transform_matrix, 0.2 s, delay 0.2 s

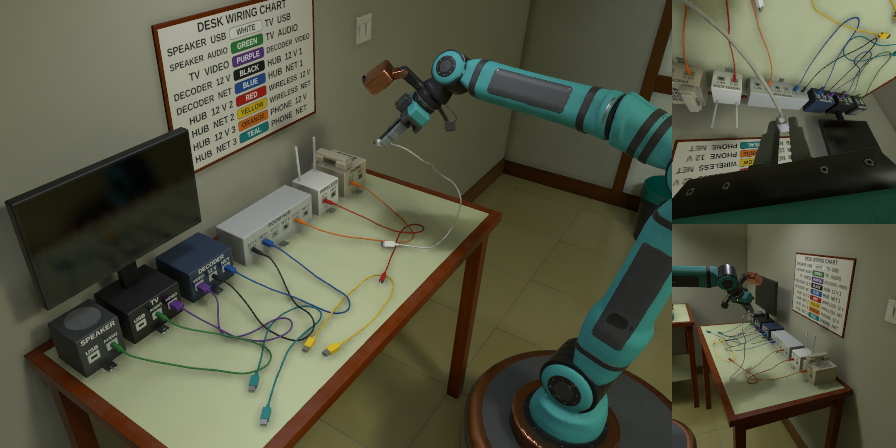R 487 -361 323, 65 -9 -75, 14 99 -1, 15. Base. Camera 723 928 915, -8 -84 -54, -100 9 0
matrix: -0.744 0.137 0.654 0.487 0.100 0.991 -0.095 -0.361 -0.661 -0.005 -0.751 0.323; gripper: 0.015
base: 0.000 0.000 0.000

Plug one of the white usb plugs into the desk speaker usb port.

matrix: -0.725 0.211 0.656 0.569 0.159 0.978 -0.138 -0.273 -0.670 0.005 -0.742 0.333; gripper: 0.000
